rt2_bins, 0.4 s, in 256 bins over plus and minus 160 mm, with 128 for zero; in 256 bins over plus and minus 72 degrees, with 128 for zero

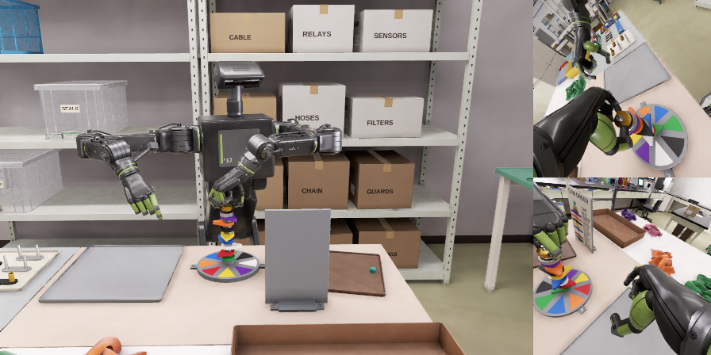R 453 -321 201, -6 37 -93, 98 17 0, 40, tips 15 9 115, 15 85 116, 6 44 74, -10 40 66, -21 39 60. L 454 -114 197, -1 0 -100, 8 100 0, 15, tips 17 -26 106, 17 -68 108, 6 -43 64, -10 -41 58, -21 -40 53. Base. Camera 1701 -311 642, -93 24 -26, 25 97 0

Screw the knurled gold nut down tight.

0 128 128 128 128 128 128 149 128 128 128 128 128 128 128 128 128 128 128 128 128 128 128 128 127 129 127 128 62 253 128 133 130 127 122 130 128 128 127 128 128 128 128 128 127 128 128 128
